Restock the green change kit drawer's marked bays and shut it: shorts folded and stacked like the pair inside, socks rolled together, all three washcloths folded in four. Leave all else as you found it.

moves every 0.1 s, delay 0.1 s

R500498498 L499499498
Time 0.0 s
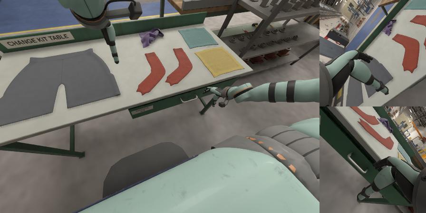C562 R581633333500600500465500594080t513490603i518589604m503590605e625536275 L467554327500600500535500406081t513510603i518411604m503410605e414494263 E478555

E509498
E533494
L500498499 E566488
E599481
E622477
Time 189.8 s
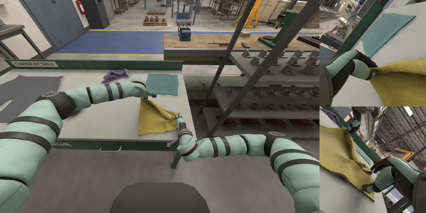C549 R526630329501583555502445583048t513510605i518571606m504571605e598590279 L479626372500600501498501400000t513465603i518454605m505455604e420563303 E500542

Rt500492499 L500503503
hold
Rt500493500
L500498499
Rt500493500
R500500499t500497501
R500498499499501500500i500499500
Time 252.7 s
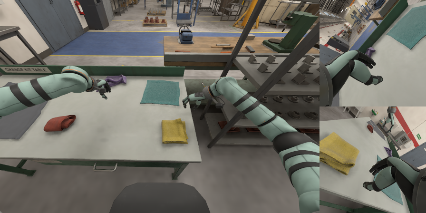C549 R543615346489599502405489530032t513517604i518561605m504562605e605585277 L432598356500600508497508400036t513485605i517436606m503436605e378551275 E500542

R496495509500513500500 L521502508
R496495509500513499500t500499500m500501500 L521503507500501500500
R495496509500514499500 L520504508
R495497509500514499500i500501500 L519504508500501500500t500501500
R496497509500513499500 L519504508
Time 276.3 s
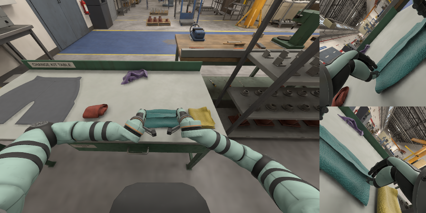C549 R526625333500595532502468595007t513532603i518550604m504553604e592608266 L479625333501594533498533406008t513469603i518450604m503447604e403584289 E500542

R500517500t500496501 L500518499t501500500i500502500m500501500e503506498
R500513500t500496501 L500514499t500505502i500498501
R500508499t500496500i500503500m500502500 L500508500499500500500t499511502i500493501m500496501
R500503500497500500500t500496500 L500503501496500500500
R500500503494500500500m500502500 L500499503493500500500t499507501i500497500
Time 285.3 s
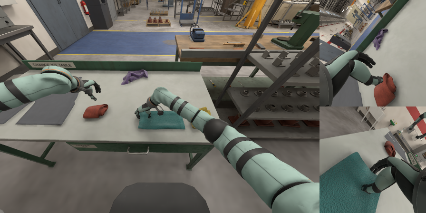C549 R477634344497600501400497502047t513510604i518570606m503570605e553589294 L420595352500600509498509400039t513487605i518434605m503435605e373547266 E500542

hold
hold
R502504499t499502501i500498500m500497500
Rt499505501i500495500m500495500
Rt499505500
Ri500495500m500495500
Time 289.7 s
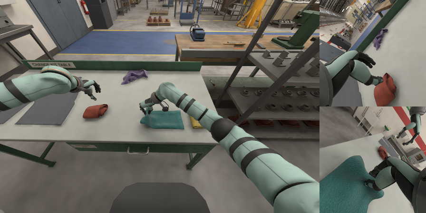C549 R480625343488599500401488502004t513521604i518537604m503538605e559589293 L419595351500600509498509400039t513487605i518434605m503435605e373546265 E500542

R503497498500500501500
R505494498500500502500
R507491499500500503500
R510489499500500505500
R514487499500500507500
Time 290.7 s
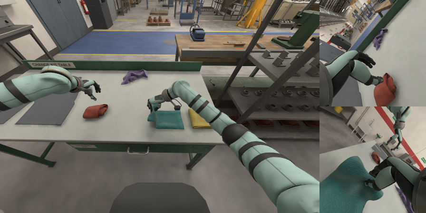C549 R490617343471596501404471502004t513522604i518537604m503539606e570593290 L419595351500600509498509400039t513487605i518434605m503435605e373546265 E500542

R521494499500500508500
R521496499500500508500
R520497499499500508500
R520498499499500508500
R519501499500499508500
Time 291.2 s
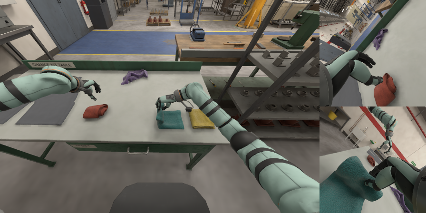C549 R501615343457590501410457502004t513522604i518538604m503539606e578597284 L419595351500600509498509400039t513487605i518434605m503435605e372546265 E500542

R519505499500499508500
R519507499500500507500
R518509499500500507500
R517511498500500507500
R516512499500501506500
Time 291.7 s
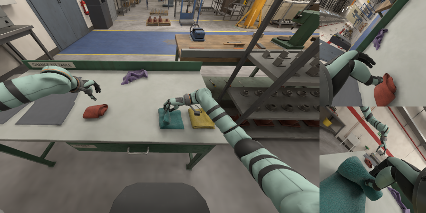C549 R511619343444583501417444501003t513523604i518538604m503540606e582602279 L419595351500600509498509400039t513487605i517434605m503435605e372546265 E500542

R515512499500500505500
R513513499
R511512499500500501500
R508511499500500501500
R506508499
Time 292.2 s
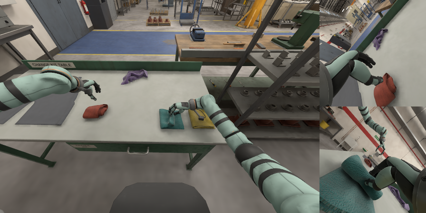C549 R517626342439579501421439502003t513523604i518539604m503540607e583605275 L419595351500600509498509400039t513487605i518434605m503435605e372546265 E500542

R504504499
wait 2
R500499499
hold
R501499499
R503499498
R506499497
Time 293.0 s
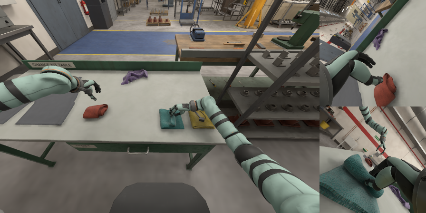C549 R519628342439579501421439501003t514523604i518538604m503540607e583606275 L419595351500600509498509400039t513487605i518434605m503435605e372546266 E500542

R507499497
R507499497
hold
hold
hold
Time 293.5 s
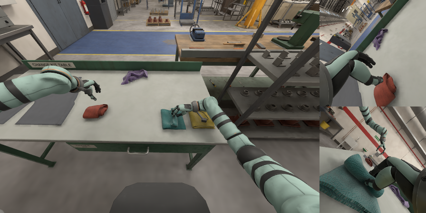C549 R521628342439579501421439501003t514523604i518538604m503540607e584606273 L419595351500600509498509400039t513487605i518434605m503435605e372546266 E500542

R500497499500500499500t504536483i496479487m502488491
R500496499500500497500t501522493i499496497m500500496
R501497499500500495500t500503500i500514501m500513500
R501497499500500494500t499496501i500520501m500521501
R501497499501500496500t499493501i499519500m501516499
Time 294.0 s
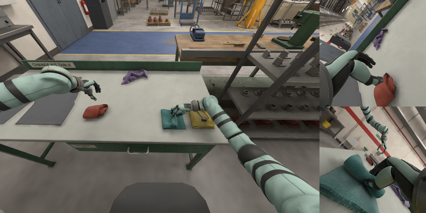C549 R521628341443582501418443502007t514525604i518544605m503546606e585605274 L419595351500600509498509400039t513487605i517434605m503435605e372546266 E500542

Rt499493500i499513499m501510498
Rt500497500i500504500m501502499
Ri500499500
hold
Rm500499500
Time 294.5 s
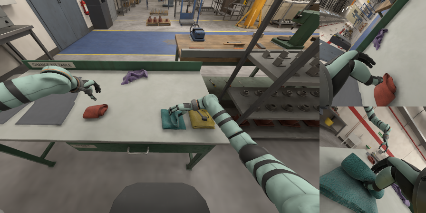C549 R522628342446584501416446501030t513518604i518561605m504561605e586604274 L419595351500600509498509400039t513487605i518434605m503435605e372546266 E500542

hold
hold
R502499499500500499500
R504499499500500497500
R507499499500500495500
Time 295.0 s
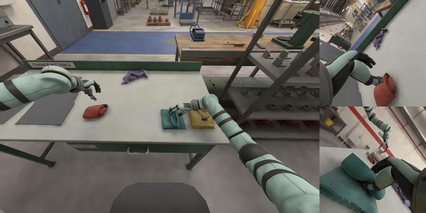C549 R522628342446584501416446501029t513518604i517560605m504560605e586604274 L419595351500600509498509400039t513487605i518434605m503435605e372546266 E500542

R510500499500500493500
R513501499500500491500
R514500499500500489500
R514499499500500487500
R513498499500500486500
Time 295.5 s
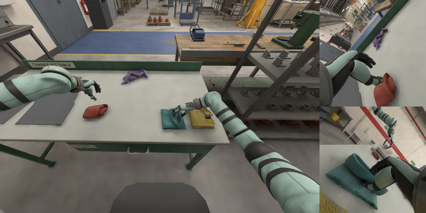C549 R528629341459591501409459502029t513518604i517560605m504560605e591601275 L419595351500600509498509400039t513487605i518434605m503435605e372546266 E500542

R512498499500500486500
R512498499500500486500
R509496499500500488500
R507495499500500492500
R506492499500500496500
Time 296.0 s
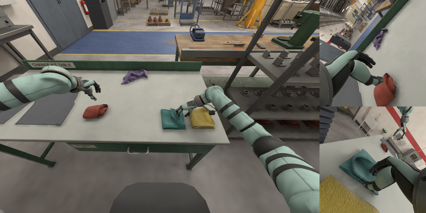C549 R535629341484599500401484502029t513518604i517560605m504560605e595594278 L419595351500600509498509400039t513487605i518434605m503435605e372546266 E500542

R505488499500500498500
R503484499500500498500
R503482499
R503481499500500499500
R502482499500500499500
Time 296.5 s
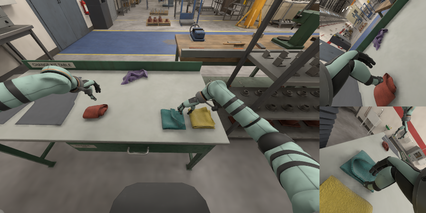C549 R537622341490599500401490502029t513518604i517560605m504560605e598590279 L419595351500600509498509400039t513487605i518434605m503435605e372546265 E500542

R501486499500500499500
R500491499
R500495499
hold
hold
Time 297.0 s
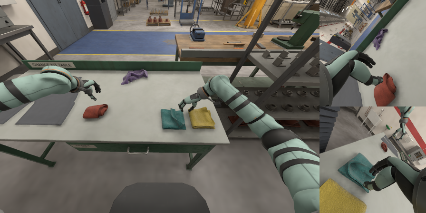C549 R538616341491600500400491502029t513518604i517560605m504560605e599586281 L419595351500600509498509400039t513487605i518434605m503435605e372546265 E500542

R498498500500500499500t500501500
R494498501500500497500t500502500i500498500m500498500
R488499502500500495500t500506499i500496499m500498499
R482499504500500494500t500502500i500498500m500498500
R479499505501500492500t500506499i500497500m500498500
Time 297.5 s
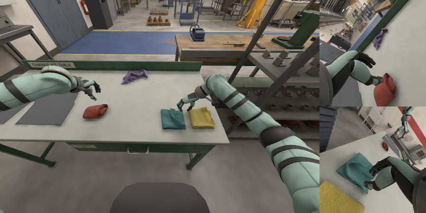C549 R535616342495600500400495502025t513520604i517558605m504559605e597585283 L419595351500600509498509400039t513487605i518434605m503435605e372546266 E500542

R477499505501500491500t501514496i500492498m500495499
R477499505500500491500t500499500i501500500m499500500
R479500504500500490500t501507498i500495499m500497499
R480500503501500490500t499495502i500502501m500499501
R481501502501500491500t500503500i500498500m500498500
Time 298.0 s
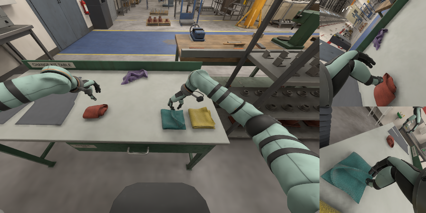C549 R523617346513599499401513502014t513528603i518554604m503556605e586580292 L419595351500600509498509400039t513487605i518434605m503435605e372546265 E500542

R482502501500500490500t501514495i500491497m500495498
R483503500500500489500t500501500i500499500m500499500
R483508499501500488500t501510497i500494498m500496499
R484514499501500487500t499490503i500505502m500501501
R490517499500500489500m500501501
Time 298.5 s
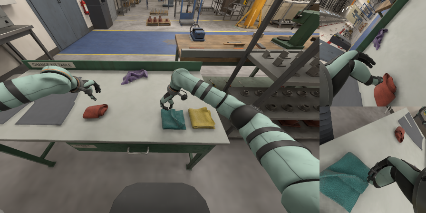C549 R513620347533594499406533502003t513534602i518549604m503552604e572576298 L419595351500600509498509400039t513487605i518434605m503435605e372546265 E500542

R496517498500500493500i500505502
R499516498501500496500
R501515499t500498501
R501511499
R502506499500500501500t500497500i500503500m500503500
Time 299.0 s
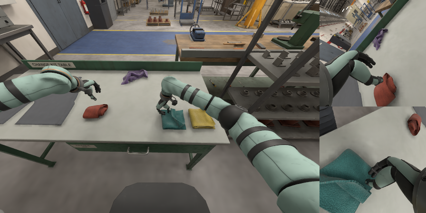C549 R511630347545589499411545502014t513526604i518552605m503553605e564578299 L420595351500600509498509400039t513487605i518434605m503435605e373546265 E500542

R504502498500500505500i500504500m500504500
R506500499500500509500i500505501m500506501
R507500499500500509500t500496500i500509501m500509502
R506500499500500508500i500509501m500509502
R506500499500500507500t500495500i500511500m500512501
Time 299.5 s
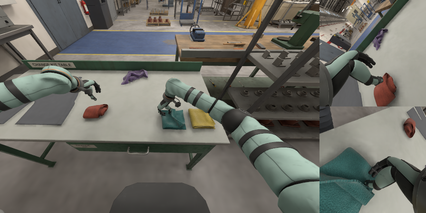C549 R512631347536593500407536502019t512523604i518555605m504555604e568581297 L420595351500600509498509400039t513487605i518434605m503435605e373547266 E500542

R506501499500500506500t500497500m500509501
R505501499500500506500t500494500i500513500m500513501
R505501499500500505500t500496500i500510500m500510501
R505501499500500504500t500493500i500513500m500513501
R505501499499500503500t500496500i500510500
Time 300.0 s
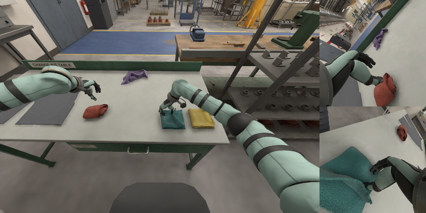C549 R514631347525597500403525502036t512516604i518565605m503565604e574583295 L419595351500600509498509400039t513487605i518434605m503435605e372547266 E500542

R505501499499500503500t500494501i500512500m500513501
R505501499500500503500t500496500m500510501
R505501498500500502500t500494500i500511499m500511500
R505502498500500501500i500508499
R505502499500500501500t501494500i500509499m500509500
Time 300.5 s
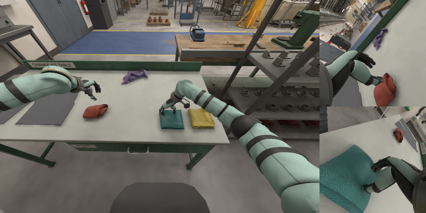C549 R516631347518598500402518502055t512509604i517577605m503576605e577585293 L419595351500600509498509400039t513487605i518434605m503435605e372547266 E500542

R505502499500500501500i501506500
R504501499499500501500t500494500i501507499m500508500
R504501499499500501500i501504500
R504502499500500501500t500494500i500506499m500507500
R505501499i500503500
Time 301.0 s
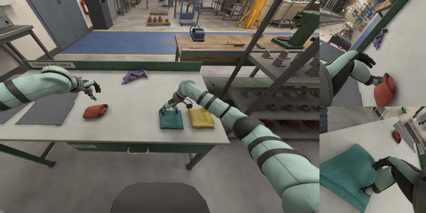C549 R518631347515599500401515502070t513502605i518585604m503585604e579586292 L419595351500600509498509400039t513487605i518434605m503435605e372547266 E500542

R505501498500500500500t500494500i500505499m500507500
R505501499500500501500i500503500m500504501
R505501499t500494499i500504498m500506500
R504501499t500497500i500501500m500503501
R503498499m500501501
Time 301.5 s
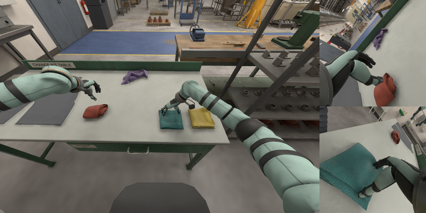C549 R519631347512599500401512502080t512494604i518591603m504592604e581587291 L419595351500600509498509400039t513487605i517434605m503435605e372547266 E500542

R502494499t500502501i500497501m500497501
R501487499i500494502m500492501
R501481499t500505500
R501478499t500504500i500493501
R501478498t500503500i500494501m500496500
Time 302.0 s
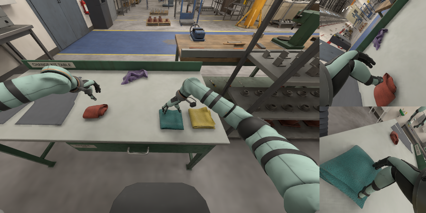C549 R520626347513599500401513502079t513495605i518586605m504587606e582584292 L419595351500600509498509400039t513487605i518434605m503435605e372546265 E500542

R501483498i500496500m500496500
R501489499m500496500
Rt500504501i500499500m500500499
Rt500514501i500493501m500498500
Rt500502500i500499500m500499500
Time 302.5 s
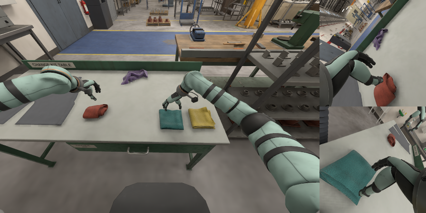C549 R520619347513599500401513502070t513498605i518580606m504582605e583581293 L419595351500600509498509400039t513487605i518434605m503435605e372546265 E500542

Rt500507500i500494500m500496500
R501498499t500493499i500504499m499500500
R502497499500502501500m500499500 L503499501501500500500
R504495499500504501500t500495499i500503499m500499500 L506500505t500501500m500499500
R508491499500507502500 L512501511502500500500
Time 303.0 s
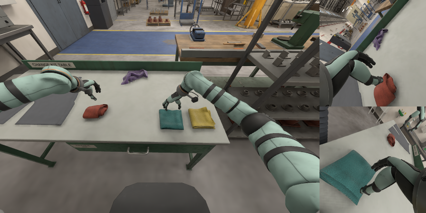C549 R520619347512599500401512503065t513502605i518579605m503580605e584581293 L420595352500600509498509400039t513487605i518434605m503435605e373547266 E500542

R511488499501511502500t500501500i500497500m500498500 L516502516504500500500t500502500i500499500m500499500
R513486499501514502500t500504501i500496501m500498500 L520503519506500501500t500501500m500499500e513511522
R515485499501515503500t500512501i500491501m500495500 L523503521506500501500t500501500i500498500m500499500
R517484499501516503500t500501500i500498500m500499500 L523503523506500500500t500501500
R517484499501516503500t501511500i500492500m500496500 L523504523506500500500m500499500
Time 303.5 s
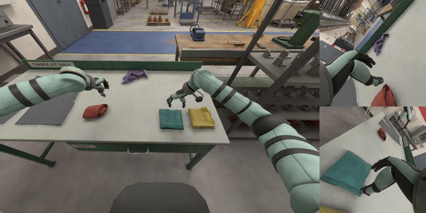C549 R526613346508600499404508525059t513504605i518575606m503577605e592579289 L429597361500599516498516401042t513488605i518433605m503433605e378552275 E500542

R517485499501516503500t500496499i500501500m500498500 L521504520506500500500t500501500
R517486499501516503500t500500499i500499500m500496500 L517503517505500500500
R517487498501516503500t500503499i500496499m500497499 L512501511504500500500
R517487498501516503500t501515499i500489499m500494500 L508500506
R517487499501516502500t500501500i500500499m500499500
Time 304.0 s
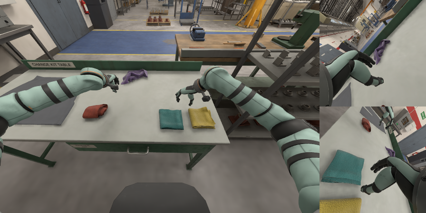C550 R535605346502600500416502554051t513508605i517570606m504572605e603576283 L439600372500597525498525403044t513489605i518432605m503432605e386559284 E500542

R518488500500516501500t500498500i500503500m500498500
R518489500500516501500t499494500 L500499499
R519489501500516500500t500498500i500501500
R519489502500516500500
R519490502500516500500t500501500i500498500m500498500 L500498499
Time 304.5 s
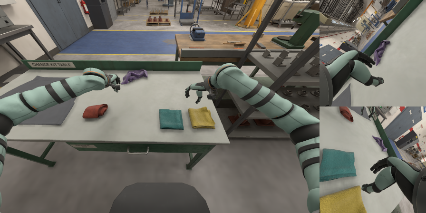C549 R545599347500600500437500577046t513510605i518569605m504569605e611571278 L440600373500597526498526403044t513489605i518432605m503432605e387559285 E500542

R520490503500517500500t500505499i500497500m500499500
R521490504500517500500t500502500i500498500m500498500
R521491504500516499500t500505500i500497500
R521492504500516499500t500510499i500493500m500496500
R519493504500515500500t500501500i500499500m500499500e503497497
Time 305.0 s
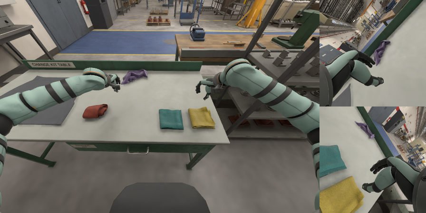C549 R556595349500600500464500593041t513513604i517566605m504567605e615566275 L440600373500597526498526403044t513489605i518432605m503432605e387559285 E500542

R517494503500512500500t500497500m500499500
R512495502500508500500
R507496501500505500500
R503498500500503499500
hold
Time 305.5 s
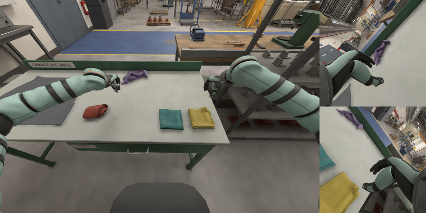C549 R564592351499600500484500599039t513514604i518565605m504566605e617564274 L440600373500597526498526403044t513489605i518432605m503432605e387560285 E500542

hold
R500498498
hold
B503502500
B513508500
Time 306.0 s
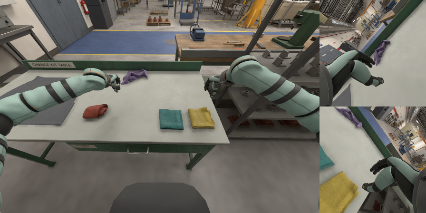C549 R564592351500600500485500599039t513513604i518565605m504566605e617564274 L440600373500597526498526403044t513489605i518432605m503432605e387560285 E500542

B527515500
R496501505500500500500 B539521500
B545524500
B546525500
B542523500
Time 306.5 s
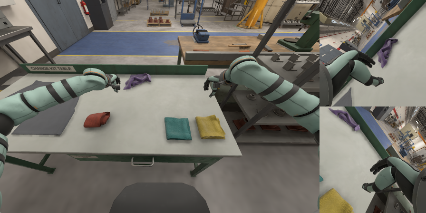C550 R564593351500600500485500599039t513513604i518565605m504566605e618564271 L440601374500597525498525403044t513489605i518432605m503432605e389560282 E500542

B533518500
B520511500
hold
hold
hold
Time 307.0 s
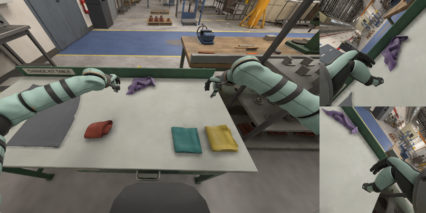C550 R565592349500600500485500599039t513513604i518565605m504566605e618563271 L440600372500597526498526403044t513489605i518432605m503432605e388559283 E500542

hold
hold
hold
hold
hold
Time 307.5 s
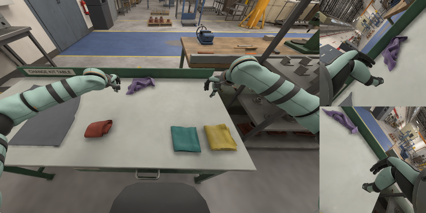C550 R564593351500600500485500599039t513513604i518565605m504566605e617564273 L440600373500597525498525403044t513489605i518432605m503432605e388560284 E500542

hold
hold
L500500502
L501501506
L502502511500501500500
